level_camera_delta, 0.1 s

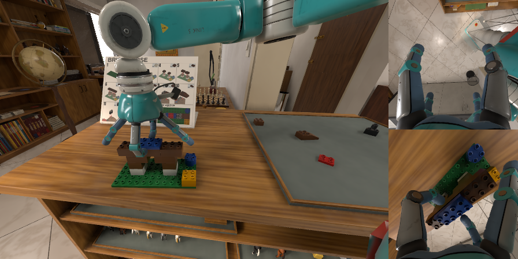R -105 182 266, 1 100 1, -2 1 -100, 43, tips 0 -28 111, 97 0 108, 0 28 111, -95 0 109. L -398 -214 -93, 1 100 0, 82 0 58, 126, tips 0 73 123, 73 0 123, 0 -73 123, -73 0 123. Base. Head -35 28. Camera 1093, 0 46 89, 100 0 0

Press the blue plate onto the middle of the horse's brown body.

R500489501500500500501t500500500m500500500r499500499 L500500500 B500500500 E500500
